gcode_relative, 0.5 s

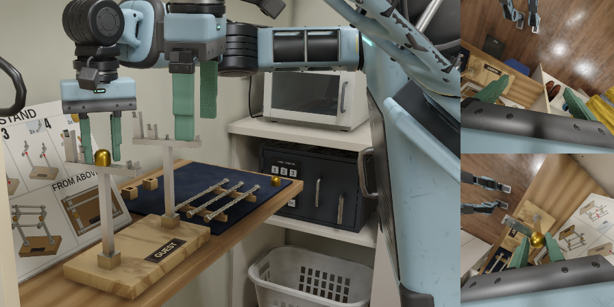R 519 43 230, -2 1 -100, 87 50 -1, 33. L 321 206 334, 0 0 -100, 0 100 0, 110. Base. Camera 181 787 462, 16 -95 -28, -98 -17 2

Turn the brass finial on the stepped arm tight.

T1 G91 G1 X0.5 Y0.2 Z29.7 A0.5 B-0.6 C35.8 S32.8
